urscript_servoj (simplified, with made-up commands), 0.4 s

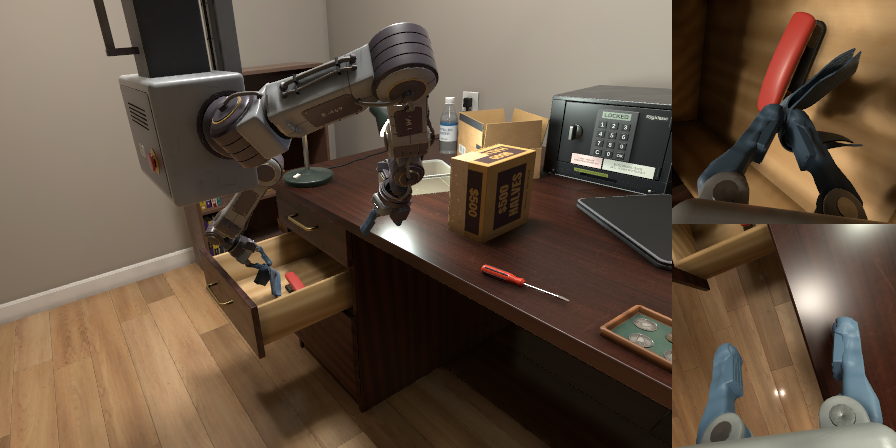R joints 127 49 23 121 20 -16 -111, 334 -189 795, 5 50 -87, 100 -9 0, 72. L joints 52 -21 -24 101 26 89 -37, 212 230 557, 64 -26 -73, -75 0 -66, 2. Torso joints 466. Base. Camera -218 -883 1194, 48 78 -40, 83 -55 -7
right: servoj([2.2238, 0.8593, 0.4060, 2.1080, 0.3437, -0.2758, -1.9441])
right: rq_move(1)
left: servoj([0.9066, -0.3635, -0.4236, 1.7555, 0.4454, 1.5510, -0.6423])
left: rq_move(248)
set_torso([0.466])
set_base([0.000, 0.000, 0.0000])

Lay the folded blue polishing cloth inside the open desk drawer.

right: servoj([2.2257, 0.8613, 0.4048, 2.1096, 0.3442, -0.2757, -1.9450])
left: servoj([0.8411, -0.4002, -0.6170, 1.6343, -0.0635, 1.3923, -0.9479])
left: rq_move(250)
